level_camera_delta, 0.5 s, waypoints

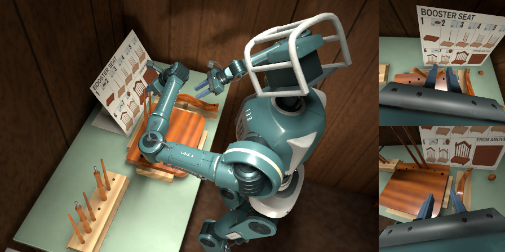R 113 1121 1061, -74 67 -8, -10 0 99, 40. L -96 1016 973, -55 76 34, 52 0 86, 22. Base. Camera 1302, 5 79 61, 100 -7 0

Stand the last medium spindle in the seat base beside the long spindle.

R500500500 L523440482499499500518 B500500500
